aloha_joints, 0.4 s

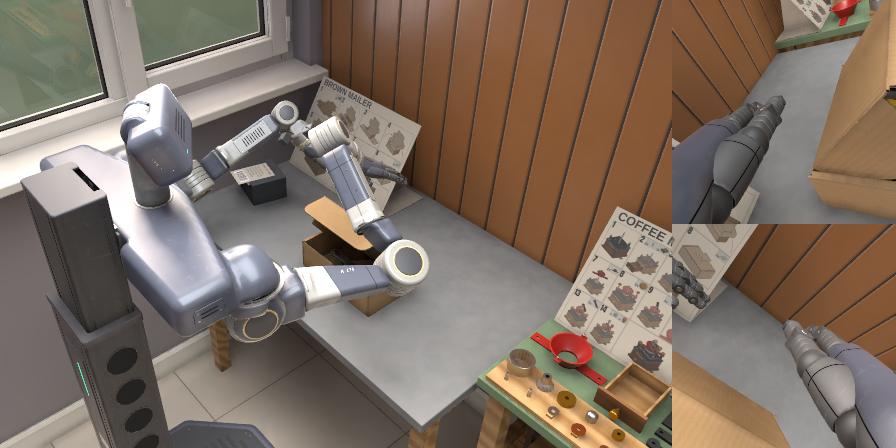R joints 14 89 -57 92 51 -110 60, 517 -36 285, 0 -1 -100, 100 -1 0, 29, tips 55 104 74, 27 143 96, 4 153 102, -18 145 97, -40 123 85. L joints 34 66 -45 59 84 -85 -37, 604 182 148, -12 -26 -96, -60 78 -14, 29, tips 56 -104 74, 27 -143 97, 4 -153 102, -18 -144 97, -39 -123 86. Torso joints 446. Base. Camera -354 -941 1175, 52 60 -61, 76 -65 1
[0.601, 1.156, -0.784, 1.027, 1.470, -1.488, -0.646, 0.30, 0.056, -0.104, 0.074, 0.027, -0.143, 0.097, 0.004, -0.153, 0.102, -0.018, -0.144, 0.097, -0.039, -0.123, 0.086, 0.244, 1.552, -0.991, 1.610, 0.891, -1.921, 1.054, 0.31, 0.055, 0.104, 0.074, 0.027, 0.143, 0.096, 0.004, 0.153, 0.102, -0.018, 0.145, 0.097, -0.040, 0.123, 0.085, 0.446, 0.000, 0.000, 0.000]

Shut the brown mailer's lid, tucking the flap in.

[0.599, 1.154, -0.792, 1.032, 1.461, -1.475, -0.642, 0.31, 0.056, -0.105, 0.074, 0.027, -0.144, 0.097, 0.004, -0.154, 0.101, -0.018, -0.144, 0.097, -0.040, -0.123, 0.086, 0.171, 1.628, -1.119, 1.535, 0.953, -1.830, 1.158, 0.31, 0.056, 0.104, 0.074, 0.026, 0.143, 0.097, 0.004, 0.153, 0.102, -0.018, 0.145, 0.097, -0.040, 0.123, 0.085, 0.448, 0.000, 0.000, 0.000]
